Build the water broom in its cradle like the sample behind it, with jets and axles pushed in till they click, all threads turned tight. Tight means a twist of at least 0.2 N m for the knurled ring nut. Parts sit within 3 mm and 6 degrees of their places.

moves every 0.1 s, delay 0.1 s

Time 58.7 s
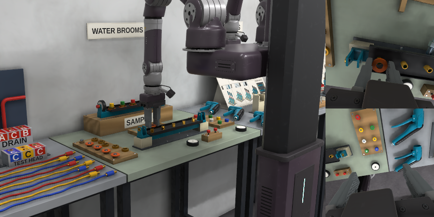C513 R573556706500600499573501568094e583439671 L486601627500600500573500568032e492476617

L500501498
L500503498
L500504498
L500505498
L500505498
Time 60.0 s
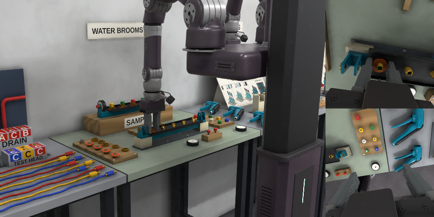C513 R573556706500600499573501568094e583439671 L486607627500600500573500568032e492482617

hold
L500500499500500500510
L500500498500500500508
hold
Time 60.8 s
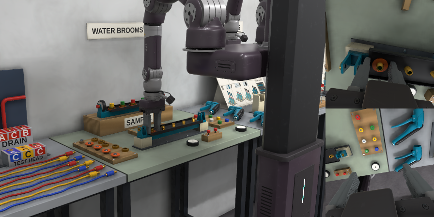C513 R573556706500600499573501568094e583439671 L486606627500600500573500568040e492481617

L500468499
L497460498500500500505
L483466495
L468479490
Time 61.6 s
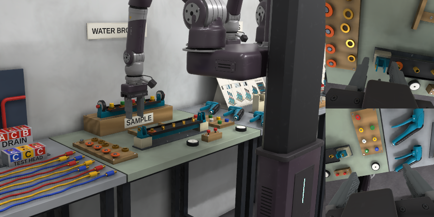C513 R573556706500600499573501568094e583439671 L464592621501600501573499568045e479469605

L447508484
L448508484
L448508484
L449509484
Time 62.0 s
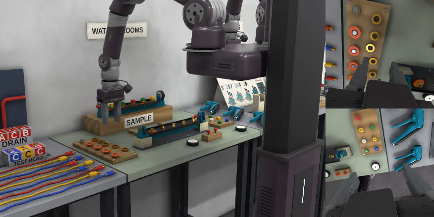C513 R573555706500600499573501568094e583439671 L442596615501600501573499568045e468477597

L455514486
L465520489
L480522493
L492519497
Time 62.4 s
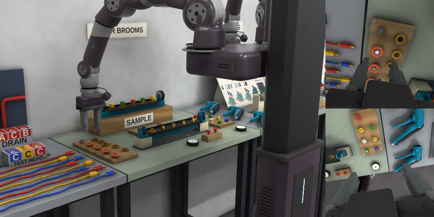C513 R573555706500600499573501568094e583439671 L427603611501600501573499568045e461488592

L498511499
hold
hold
hold
hold
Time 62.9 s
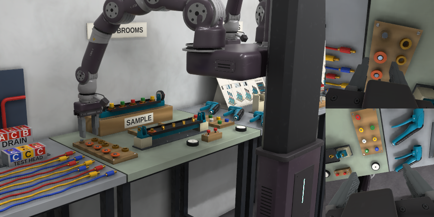C513 R573555706500600499573501568094e583439671 L427606611500600501573499568045e461491592

hold
L501499500
hold
L501499500
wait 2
L501505500
L501511500
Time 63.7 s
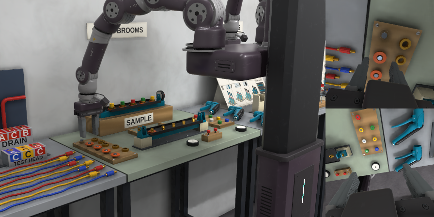C513 R573555706500600499573501568094e583439671 L427606611500600501573499568045e461492592

L501514500
L500514500
L501513499
L501510499
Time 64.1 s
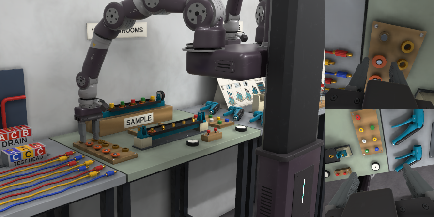C513 R573555706500600499573501568094e583439671 L427612611501600501573499568045e461498592

L501506499
hold
hold
L501498499499500500460
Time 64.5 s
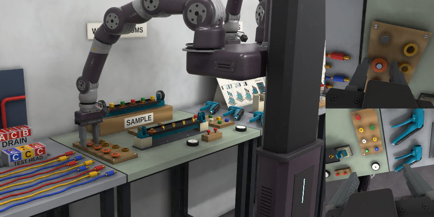C513 R573555706500600499573501568094e583439671 L427615611500600501573499568045e461500592

L501499499499500500460
L500499500500500501460
L501499500500500500490
L501499499500500500490
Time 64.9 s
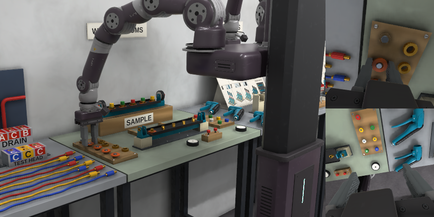C513 R573555706500600499573501568094e583439671 L427615611500600500573500568032e461500592

L501499499500500500490
hold
hold
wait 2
L500490500
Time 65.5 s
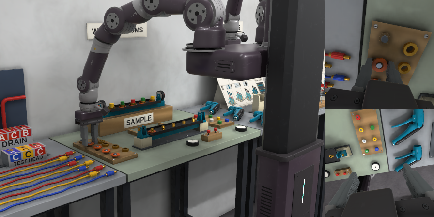C513 R573555706500600499573501568094e583439671 L427615611500600500573500568032e461500592

L502480501
L514473505
L529472509
L542477514
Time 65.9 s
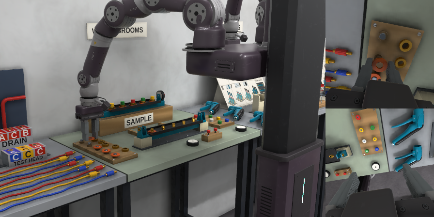C513 R573555706500600499573500568094e583439671 L430607613499600500573500568032e463488595

L550484518
L554488520
L555489520501500499500
L555489520
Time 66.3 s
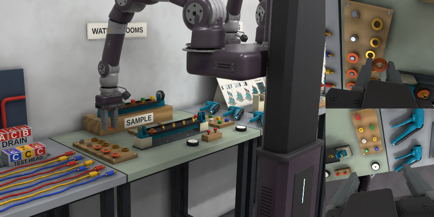C513 R573556706500600499573501568094e583439671 L451600620499600499573501568032e474478604

L554489519
L555488519
L555488520
L555489520
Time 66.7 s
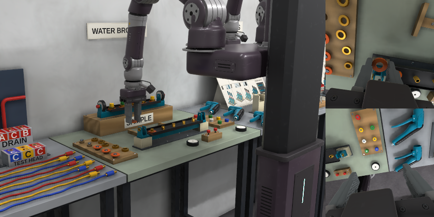C513 R573556706500600499573501568094e583439671 L473595628499600500573501568032e489472612

L553491519
L546502516
L537514513
L522521507
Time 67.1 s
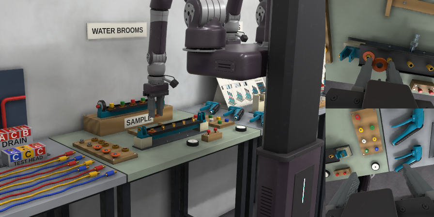C513 R573556706500600499573501568094e583439671 L493595636499600499573501568032e502472619

L509520502
L502513500
hold
hold
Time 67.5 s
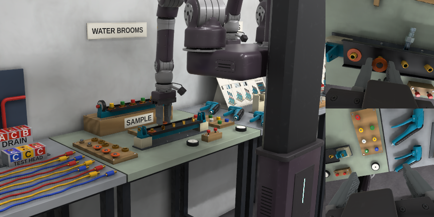C513 R573556706500600499573501568094e583439671 L497601638500600500573501568032e503477621

hold
hold
hold
L499499498
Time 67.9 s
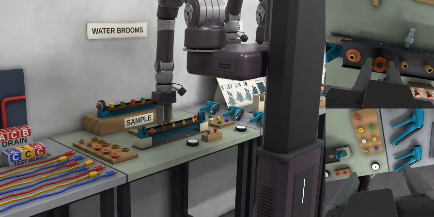C513 R573556706500600499573501568094e583439671 L497601638500600500573500568032e504477621

hold
hold
hold
L500501499
L501503499
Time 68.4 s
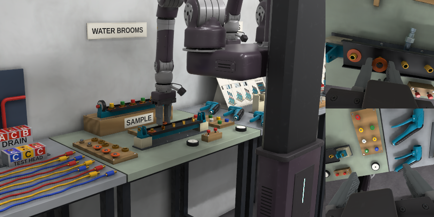C513 R573556706500600499573501568094e583439671 L497601637500600500573500568032e503477621

L501505498
L500505498
L500505498
L500505499
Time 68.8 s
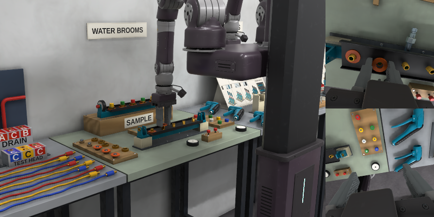C513 R573556706500600499573501568094e583439671 L497604637500600500573500568032e503479622

L500505499
L500505499
L500505498
L500505498
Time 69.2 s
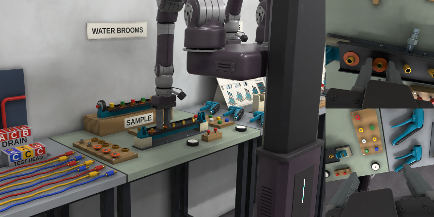C513 R573556706500600499573501568094e583439671 L497606637500600500573501568032e503482622

L500503499
L500501499
hold
hold
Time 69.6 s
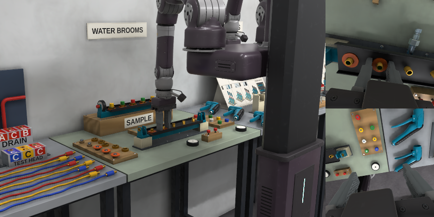C513 R573556706500600499573501568094e583439671 L497607637500600500573500568032e503483622

L500500499500500500510
L500500499500500500508
hold
hold
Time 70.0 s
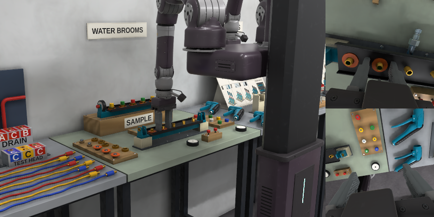C513 R573556706500600499573501568094e583439671 L497607637500600500573500568040e503483622

L500495499
L500487499
L496475496500499500505
L488466491
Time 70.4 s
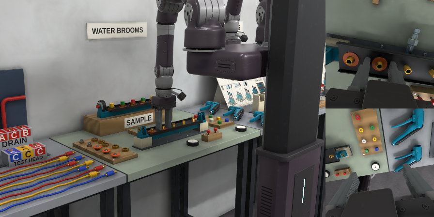C513 R573556706500600499573501568094e583439671 L497604637500600500573500568040e503478621

L476469484500497500500
L463482477500495500500
L455495472500494500500
L452501470500494500500
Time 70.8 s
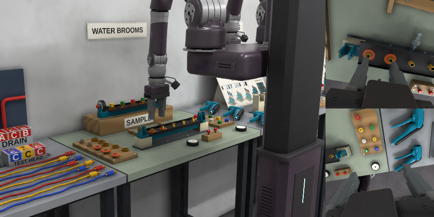C513 R573556706500600499573501568094e583439671 L486594630500600500569500572045e492470613

L451504470500494500500
L452504469500494500500
L452504469499494501500
L452504469499494501500
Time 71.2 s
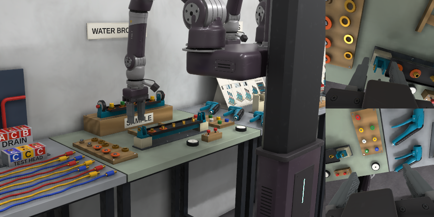C513 R573556706500600499573501568094e583439671 L466595619501600501563499578045e478472603

L452504469499494501500
L451504470500494501500
L455508472500494501500
L462515475500495501500
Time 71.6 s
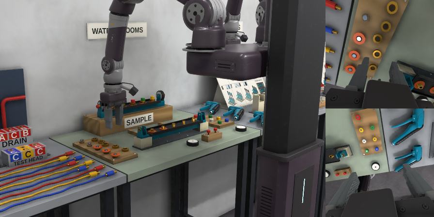C513 R573555706500600499573501568094e583439671 L446597607501600501556499583045e466477592

L473520482499496501500
L486520490
L496515496
L500507498
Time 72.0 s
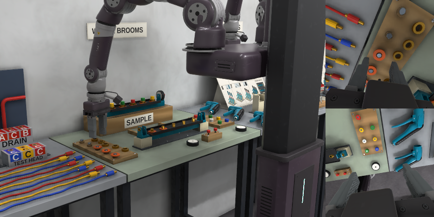C513 R573555706500600499573501568094e583439671 L436605601501600500553500585045e462485588

hold
hold
hold
L500505500
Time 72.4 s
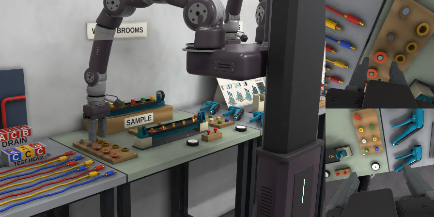C513 R573555706500600499573501568094e583439671 L436606601500600500552500585045e462486588

L500511501
L501514500
L501514500
L501513499
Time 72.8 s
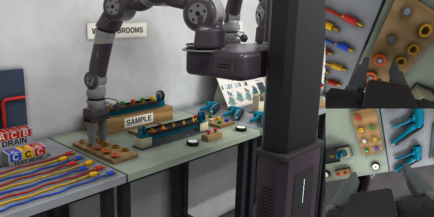C513 R573555706500600499573501568094e583439671 L436611601500600500553500585045e461491589

L501510499
L501506499
hold
hold
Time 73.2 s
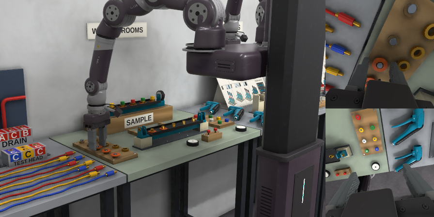C513 R573555706500600499573501568094e583439671 L436615601500600500553500585045e461494589

L501499500500500500460
L501499500500500500460
L500499499500500500460
L500499499
